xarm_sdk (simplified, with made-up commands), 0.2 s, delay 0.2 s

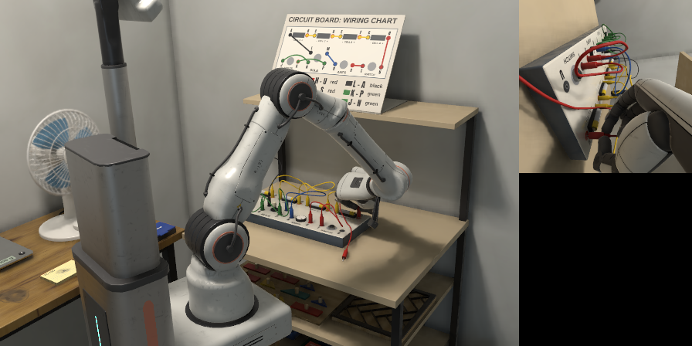R 665 128 815, 64 33 -70, -31 94 16, 0, tips 24 53 155, 28 79 156, 9 61 100, -14 57 89, -30 56 80. Camera -537 -967 1519, 56 75 -34, 79 -61 -5
arm.set_servo_cartesian([664.8, 127.6, 814.7, 167.0, 44.2, -170.9])
arm.set_gripper_position(0)
arm.move_thumb(24.3, 53.3, 154.9)
arm.move_index(27.8, 78.6, 155.7)
arm.move_middle(9.0, 61.0, 100.2)
arm.move_ring(-13.6, 56.9, 89.4)
arm.move_little(-29.9, 56.1, 80.0)

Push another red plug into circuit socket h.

arm.set_servo_cartesian([664.4, 127.0, 802.1, 167.0, 44.1, -170.9])
arm.move_thumb(27.2, 74.0, 143.1)
arm.move_index(29.7, 59.3, 144.4)
arm.move_middle(9.0, 61.1, 92.9)
arm.move_ring(-14.5, 57.8, 82.6)
arm.move_little(-29.6, 57.9, 74.5)
